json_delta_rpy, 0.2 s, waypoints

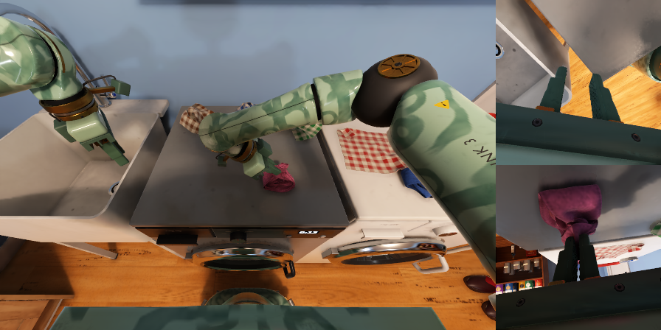R 459 -81 910, 9 -69 -72, 99 15 -2, 5. L 434 308 1000, -1 -1 -100, -79 -62 1, 30. Base. Head 0 52. Camera 170 0 1297, 62 0 -78, 0 -100 0

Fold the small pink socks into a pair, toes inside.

{"right": {"position": {"x": -3.2, "y": 14.6, "z": -13.9}, "rotation": {"roll": -2.5, "pitch": -1.0, "yaw": -3.0}, "grip": 0.02}, "left": {"position": {"x": 0.0, "y": -0.2, "z": 0.0}}, "base": {"forward": 0.0, "left": -0.1, "turn_left": 0.0}, "head": {"pan": 0.2, "tilt": 0.0}}
